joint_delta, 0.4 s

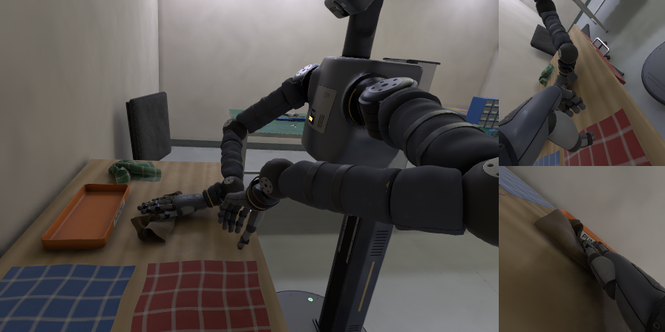R joints 49 23 -101 99 -20 -76 103, 518 -24 760, 46 3 -89, 89 4 46, 30, tips 55 104 74, 27 144 95, 4 154 101, -18 145 98, -40 123 85. L joints 60 80 -87 136 76 -36 -38, 350 197 883, 26 0 -97, -7 100 -1, 44, tips 15 -17 124, 21 -76 125, 4 -76 125, -13 -76 122, -28 -79 109. Torso joints 698. Base. Camera 459 771 1279, -19 -91 -36, -98 16 9

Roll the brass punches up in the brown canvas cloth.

R505498494498506498502499t500499501i500499502m500499502r500499500 L498498499497498502499499t500500500i500500500m500500500r500500500l500501500 T502 B500500500
